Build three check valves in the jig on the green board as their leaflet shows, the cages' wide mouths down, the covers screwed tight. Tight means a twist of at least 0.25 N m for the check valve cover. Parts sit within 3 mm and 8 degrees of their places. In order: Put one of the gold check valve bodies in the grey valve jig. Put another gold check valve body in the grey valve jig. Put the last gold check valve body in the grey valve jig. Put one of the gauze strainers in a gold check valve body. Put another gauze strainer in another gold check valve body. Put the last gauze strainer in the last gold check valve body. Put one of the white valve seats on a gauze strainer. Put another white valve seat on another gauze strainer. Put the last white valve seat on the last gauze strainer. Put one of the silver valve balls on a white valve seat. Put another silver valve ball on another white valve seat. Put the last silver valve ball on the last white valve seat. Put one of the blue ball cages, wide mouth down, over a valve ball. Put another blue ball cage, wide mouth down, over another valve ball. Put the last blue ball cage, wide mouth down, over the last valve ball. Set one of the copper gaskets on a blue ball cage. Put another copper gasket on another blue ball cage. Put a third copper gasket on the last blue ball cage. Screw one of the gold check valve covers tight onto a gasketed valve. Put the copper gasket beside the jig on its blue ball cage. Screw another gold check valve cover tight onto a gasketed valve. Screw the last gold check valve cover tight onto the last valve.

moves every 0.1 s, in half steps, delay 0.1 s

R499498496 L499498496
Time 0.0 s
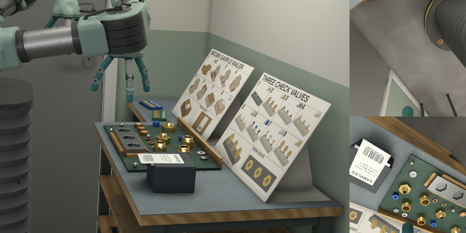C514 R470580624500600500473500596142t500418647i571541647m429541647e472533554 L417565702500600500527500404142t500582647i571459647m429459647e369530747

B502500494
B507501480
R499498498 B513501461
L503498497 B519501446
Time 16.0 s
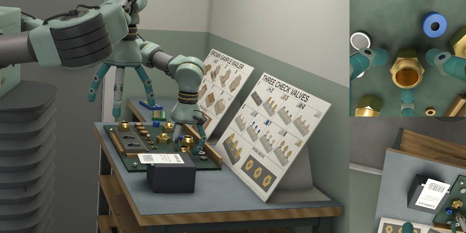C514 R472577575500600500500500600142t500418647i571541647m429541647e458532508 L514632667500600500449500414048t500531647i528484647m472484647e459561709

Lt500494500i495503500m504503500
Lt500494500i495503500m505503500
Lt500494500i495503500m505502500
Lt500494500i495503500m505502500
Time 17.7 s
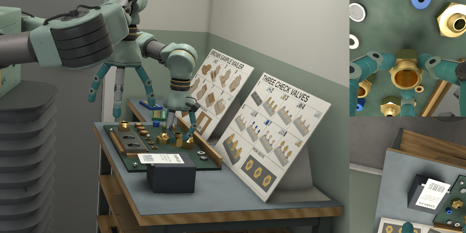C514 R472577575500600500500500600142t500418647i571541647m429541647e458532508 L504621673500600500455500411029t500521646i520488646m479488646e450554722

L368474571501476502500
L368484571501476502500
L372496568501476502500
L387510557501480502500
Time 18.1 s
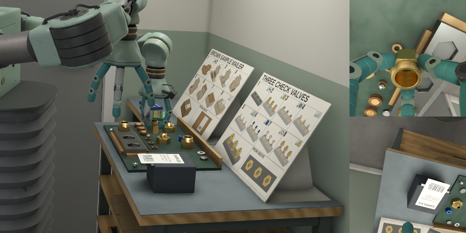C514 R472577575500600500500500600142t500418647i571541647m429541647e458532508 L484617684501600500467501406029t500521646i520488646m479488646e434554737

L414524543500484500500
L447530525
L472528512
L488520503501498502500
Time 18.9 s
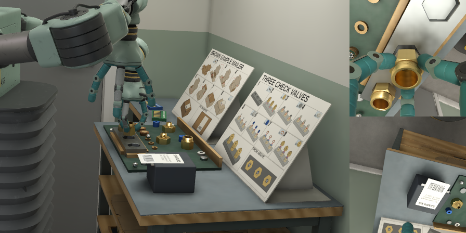C514 R472577575500600500500500600142t500418647i571541647m429541647e458532508 L470623691500600500475500403029t500521646i520488646m479488646e424557743

L498498499
L499502498
L500506500500502500500
L500508500
L498510499
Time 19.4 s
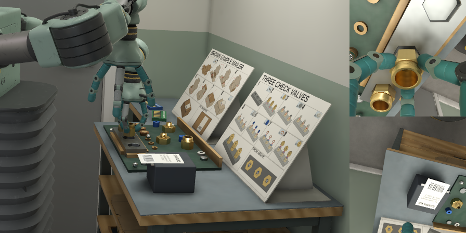C514 R472577575500600500500500600142t500418647i571541647m429541647e458532508 L470624691500600500475500403029t500521646i520488646m479488646e424558743

L498510499
L498510499
L498510499
L498510499
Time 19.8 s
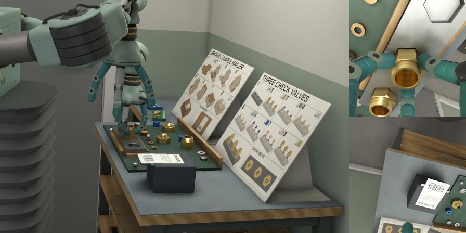C514 R472577575500600500500500600142t500418647i571541647m429541647e458532508 L470627691500600500475500403029t500521646i520488646m479488646e424558743

L498510499
L498508499
hold
hold
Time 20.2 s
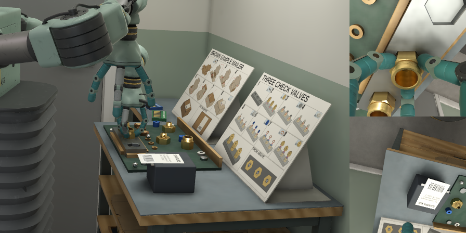C514 R472577575500600500500500600142t500418647i571541647m429541647e458532508 L470628691500600500475500403029t500521646i520488646m479488646e424559743

hold
Lt500488495i483510492m517510492
Lt500501500i499500500m501500500
Lt500501500i501499500m499499500
L498496499t500502500i502499500m498499500
L498486499t500503500i503499500m497499500
L499470498500498500500t500509500i507497500m493496500
L508450498499494498500
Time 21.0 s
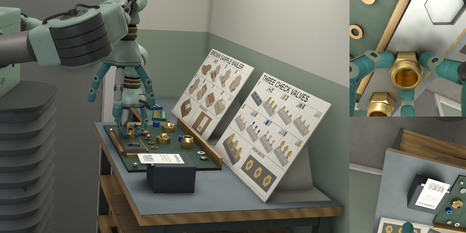C514 R472577575500600500500500600142t500418647i571541647m429541647e458532508 L470628691500600500475500403037t500525646i523486647m476486646e424559743

L520436498499486498500m497498500
L554436501499466498500
L590446502500444500500t500501500
L621460503500424500500
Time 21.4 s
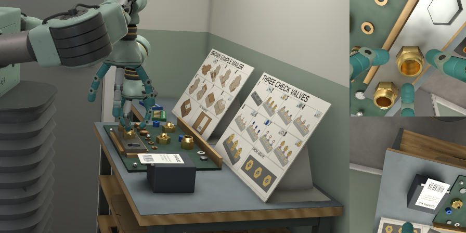C514 R472577575500600500500500600142t500418647i571541647m429541647e458532508 L475619692501600500484500401049t500532646i528483647m472484646e427556741

R499498498 L640474502500414500500
L647486504500408500500
L647496504500406500500
L638508504502410499500
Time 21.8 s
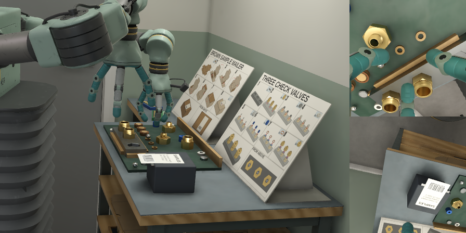C514 R472577575500600500500500600142t500418647i571541647m429541647e458532508 L496615692500600500529500404050t500533646i529483647m472484646e440556732

L623520502501420498500
L590530502501442498500
L554534501501464498500
L523526502
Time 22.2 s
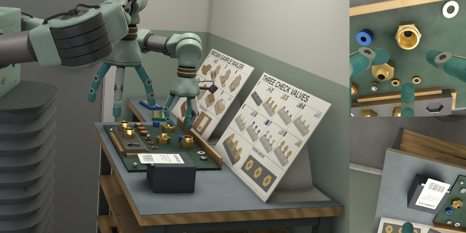C514 R472577575500600500500500600142t500418647i571541647m429541647e458532508 L515619693499600500565500424050t500533646i529483647m472484646e451558721

hold
L500504500
hold
hold
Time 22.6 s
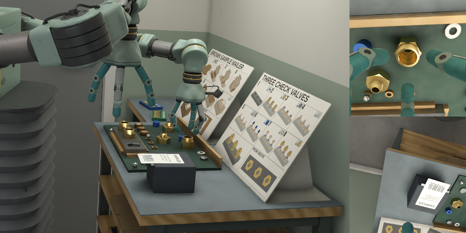C514 R472576575500600500500500600142t500418647i571541647m429541647e458532508 L517622693500600500569500427050t500533646i529483647m472484646e451560720

hold
L499514498
L499532498500498500500
L499546498
L498548499
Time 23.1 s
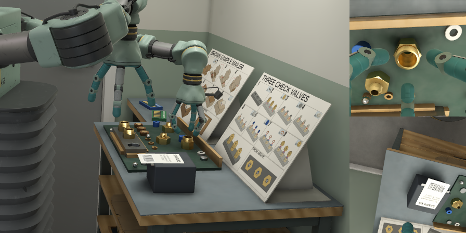C514 R472577575500600500500500600142t500418647i571541647m429541647e458532508 L517625693500600500569500427050t500533646i529483647m472484646e452562719

L498538499
L498528499
L498514499
hold
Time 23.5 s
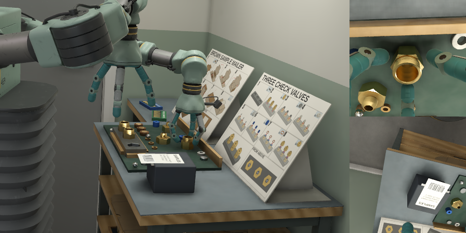C514 R472577575500600500500500600142t500418647i571541647m429541647e458532508 L518631693500600500569500428050t500533646i529483647m472484646e452565719

hold
hold
hold
Lt500496500i495503500m504502500
hold
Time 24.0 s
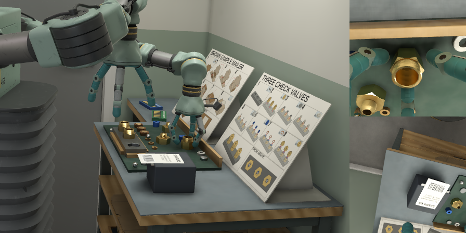C514 R472577575500600500500500600142t500418647i571541647m429541647e458532508 L517632693500600500569500428048t500532646i528484647m473484646e452565719

Lt500496500i495503500m504502500
Lt500496500i495503500m504503500
Lt500496500i495503500m504503500
Lt500496500i495503500m504502500
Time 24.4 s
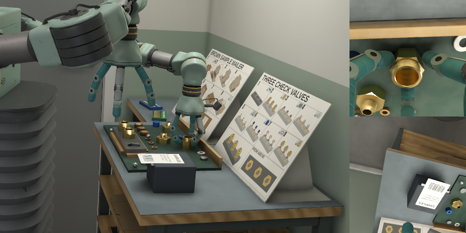C514 R472577575500600500500500600142t500418647i571541647m429541647e458532508 L517632693500600500569500428036t500526646i522487647m478487646e452565719

Lt500496500i500500499m504502500
Lt500496500i500500499m500499500
Lt500496499i492505497m506503498
Lt500489495i481511491m516509492
Lt500483492i474515486m524514487
Lm523513487
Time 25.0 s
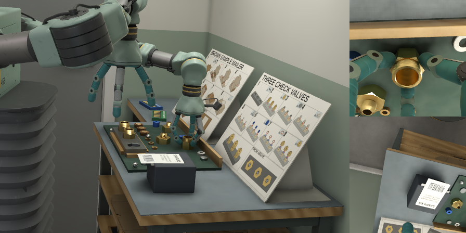C514 R472577575500600500500500600142t500418647i571541647m429541647e458532508 L517632693500600500569500428031t500523646i520488646m480488646e452565719

L498492499
L498486499
L493472496i477513487
L486458494
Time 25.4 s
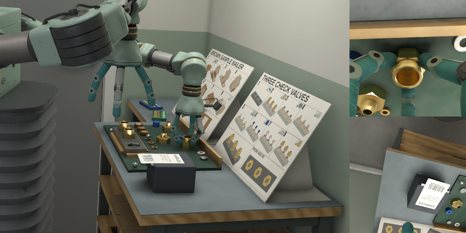C514 R472577575500600500500500600142t500418647i571541647m429541647e458532508 L517631693500600500569500428030t500523646i520489646m480489646e452565719

L466446483
L437438470t500482491i475514486m524513486
L410438453500498500500t500480490i472516484m527514484
L389446444t500478488i470517481m529516481
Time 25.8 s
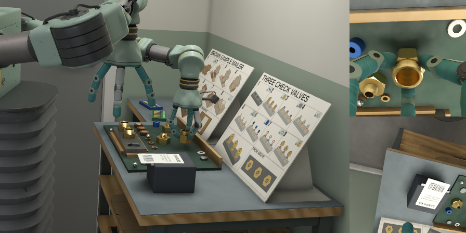C514 R472577575500600500500500600142t500418647i571541647m429541647e458532508 L512624690500600500569500428030t500523646i520488646m480489646e448561724

L378458437500496500500t500477487i469518479m531517479
L371472435t500477488
L371484435499496502500e472514525
L376496437499496502500
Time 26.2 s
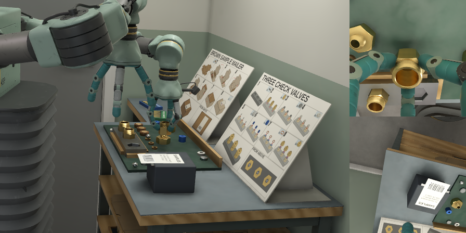C514 R472577575500600500500500600142t500418647i571541647m429541647e458532508 L494618681501600501570500429029t500522645i520488646m480489646e442559730

L393508445
L420522458
L447528474
L471528487
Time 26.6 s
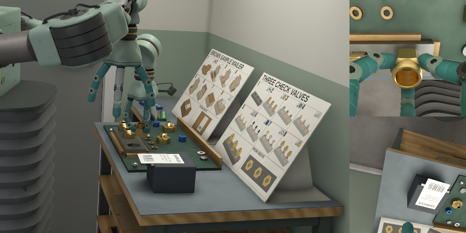C514 R472577575500600500500500600142t500418647i571541647m429541647e458532508 L478620673500600500571500430029t500522645i520488646m480489646e439563732

L488520495
hold
L498502499
hold
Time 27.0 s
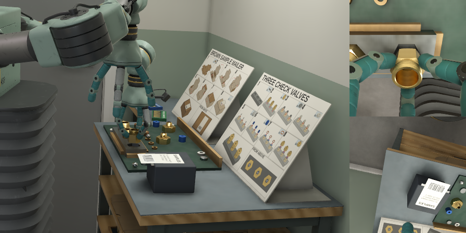C514 R472577575500600500500500600142t500418647i571541647m429541647e458532508 L476623672500600500572500430029t500522645i520488646m480489646e439565732

hold
hold
L498500499
L496504501m531516479
L496508501
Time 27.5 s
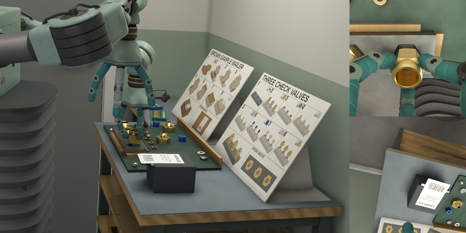C514 R472577575500600500500500600142t500418647i571541647m429541647e458532508 L476624672500600500571500430029t500522645i520488646m480489646e439565732

L496510501
L498510501
L498510499
L499508498
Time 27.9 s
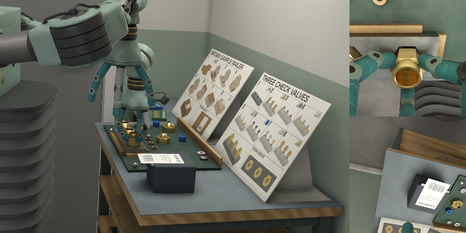C514 R472577575500600500500500600142t500418647i571541647m429541647e458532508 L476626672500600500571500430029t500522645i520488647m480488646e438567732

L498508499
L498510499
L498510499
hold
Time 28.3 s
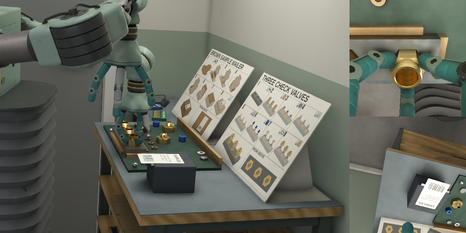C514 R472577575500600500500500600142t500418647i571541647m429541647e458532508 L476628672500600500571500430029t500522645i520488647m480488646e438568732

hold
hold
L498500499t500483492i475514486m524513486
Lt500494498i491505497m509505497
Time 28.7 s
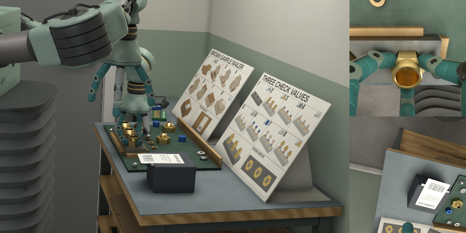C514 R472577575500600500500500600142t500418647i571541647m429541647e458532508 L476628672500600500571500430029t500522645i520488647m480488646e438568732

Lt500501500i501500500m499500500
L498498499t500502500i502499500m499499500
L498490499t500503500i502499500m498498500
L498478501t500503500i503498500m497498500
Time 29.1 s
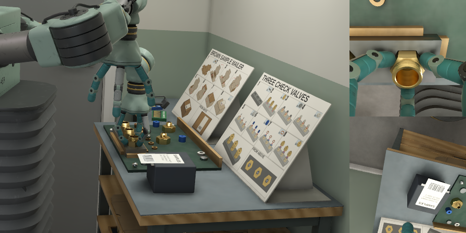C514 R472577575500600500500500600142t500418647i571541647m429541647e458532508 L476628672500600500571500430035t500525646i522487647m478487646e438568732

L498460501t500506500i505497500m495497500
L498446499t500504500m496498500
L498446499
L498452499
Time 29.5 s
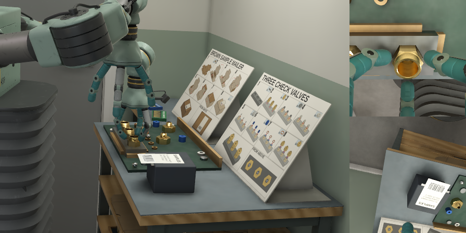C514 R472577575500600500500500600142t500418647i571541647m429541647e458532508 L476622672500600500571500430045t500530646i527484647m474485646e439564732

hold
Lt500501500
L499492498
hold
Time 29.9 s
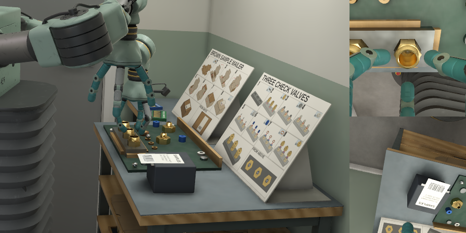C514 R472577575500600500500500600142t500418647i571541647m429541647e458532508 L476619672500600500571500430046t500531646i527484647m474484646e439562732

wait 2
Lt500499501i499500500
Lt500493502i497501502m502501502
Lt500471501i496500506m505504506
Lt500452493i491501508m509506508
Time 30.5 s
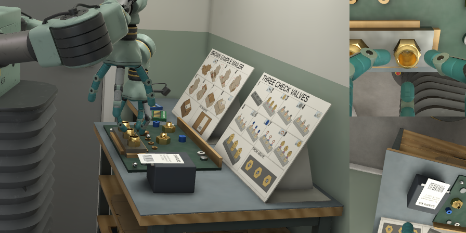C514 R472577575500600500500500600142t500418647i571541647m429541647e458532508 L476618672500600500571500430042t500527648i526484648m474485648e439562732

Lt500448484i487504505m506505507
Li488504502m507505502
Li492503500m505503500
Lt500494496i497501500m506503499
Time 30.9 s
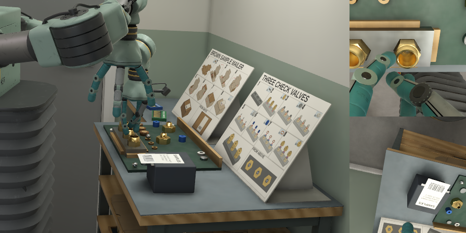C514 R472577575500600500500500600142t500418647i571541647m429541647e458532508 L476618672500600500571500430031t500472635i515486655m481490656e439562732

Lt500501501i497502497m506503497
Lt500513509i496505485m508504486
Lt500524512i500504466m505502467
Lt500527513i506501461m496497459
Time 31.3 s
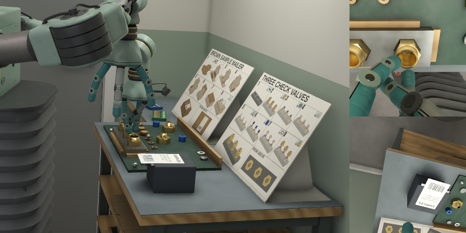C514 R472577575500600500500500600142t500418647i571541647m429541647e458532508 L476618672500600500571500430013t500477638i508492646m492496647e439562732

Lt500519507i508497469m491494469
Lt500517508m496494480
Lt500507502i503497496m497497496
Li501499497m498499498
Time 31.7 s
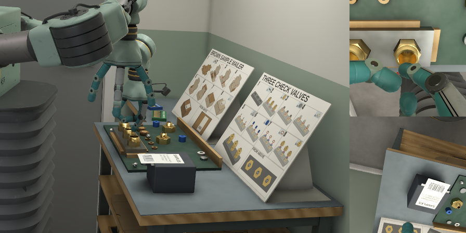C514 R472577575500600500500500600142t500418647i571541647m429541647e458532508 L476618672500600500571500430009t500498646i515491610m485491610e439562732

L500496500
L517494501i500500498
L538492504
L573490506
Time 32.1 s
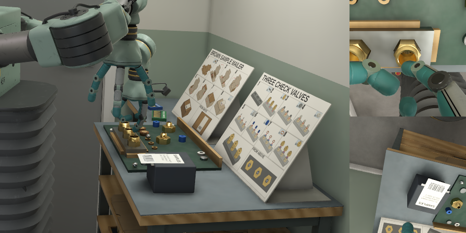C514 R472577575500600500500500600142t500418647i571541647m429541647e458532508 L477618672500600500572500430009t500500647i516491608m483491609e440562731

L600490509
L624488511
L637490513
L641492514501500498500
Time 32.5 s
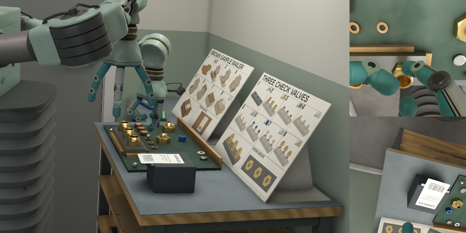C514 R472577575500600500500500600142t500418647i571541647m429541647e458532508 L493617674499600500571500430009t500500647i516491608m483491608e447560725

L641498514
L635508514
L622518511
L588530508
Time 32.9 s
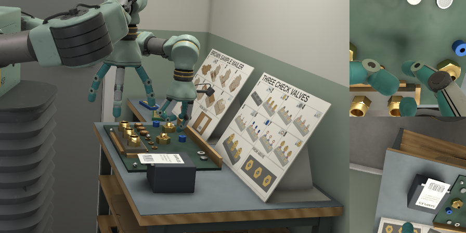C514 R472577575500600500500500600142t500418647i571541647m429541647e458532508 L515617676499600500572500430009t500500647i516491608m483491608e457558713

L554534506
L524526504
L507514502
hold
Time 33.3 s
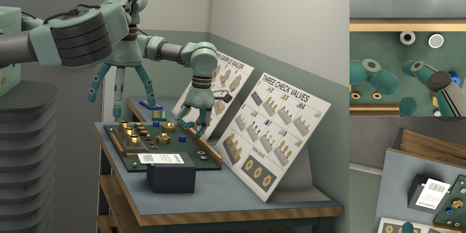C514 R472577575500600500500500600142t500418647i571541647m429541647e458532508 L524622677499600500571500430009t500500647i516491608m483491608e460560707

hold
L498498499
hold
L500498500
L509504504
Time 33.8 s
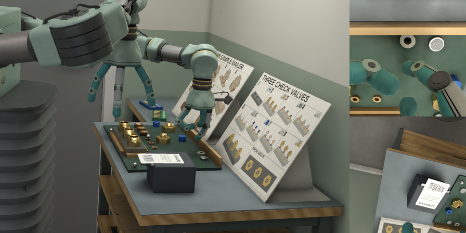C514 R472577575500600500500500600142t500418647i571541647m429541647e458532508 L524623677500600500571500430009t500500647i516491608m483491608e460560707

L519514507
L521530507
L516544504
L509546502
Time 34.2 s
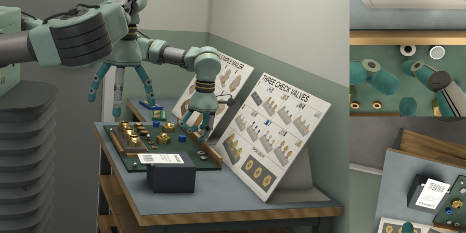C514 R472577575500600500500500600142t500418647i571541647m429541647e458532508 L527627678500600500571500430009t500500647i516491608m483491608e461562704

L502538501
L500528500
L498520501
hold
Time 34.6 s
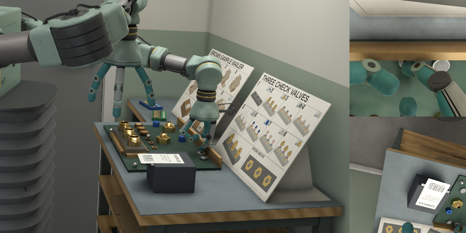C514 R472577575500600500500500600142t500418647i571541647m429541647e458532508 L528633679500600500571500430009t500500647i516491608m483491608e462565703

L496504499
L487500498
L477498494
L469498492
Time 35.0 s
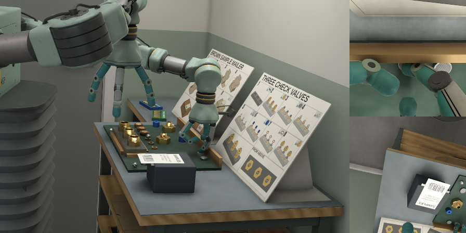C514 R472577575500600500500500600142t500418647i571541647m429541647e458532508 L527633678500600500571500430009t500500647i516491608m483491608e461566704

L466496491e490512517
L469498492
L475496493
L484492496
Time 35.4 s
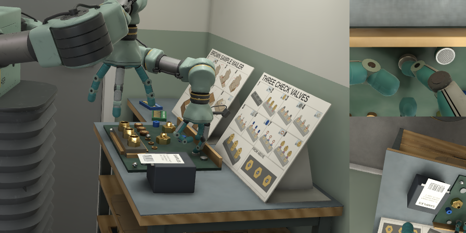C514 R472577575500600500500500600142t500418647i571541647m429541647e458532508 L523633677500600500571500430009t500500647i516491608m483491608e459567707

L491486496
L496472499
L496458499
L498442499
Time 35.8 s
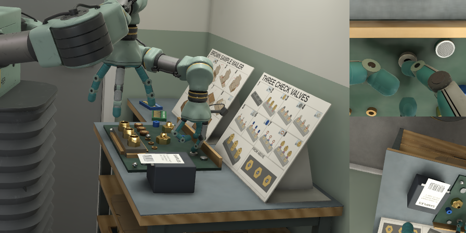C514 R472577575500600500500500600142t500418647i571541647m429541647e458532508 L522630677500600500571500430009t500500647i516491608m483491608e458566708

L496432499
L498436499
L496448499
L498466501
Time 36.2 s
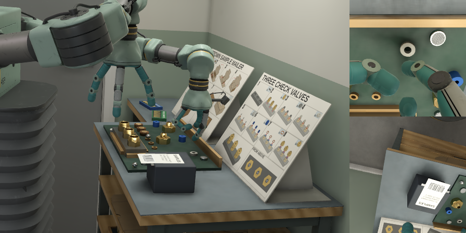C514 R472577575500600500500500600142t500418647i571541647m429541647e458532508 L522621677500600500571500430009t500500647i516491608m483491608e459560709

hold
hold
L498496499
hold
hold
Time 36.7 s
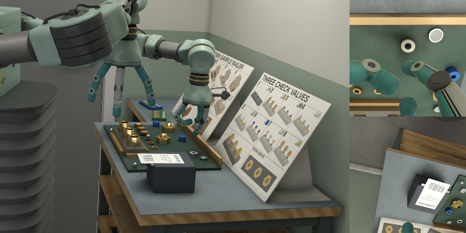C514 R472577575500600500500500600142t500418647i571541647m429541647e458532508 L522619677500600500571500430009t500500647i516491608m483491608e459559709

L499498496500482500500
L501498496500462500500
L502498491500432500500
L503496489500408500500
L504496484500388500500
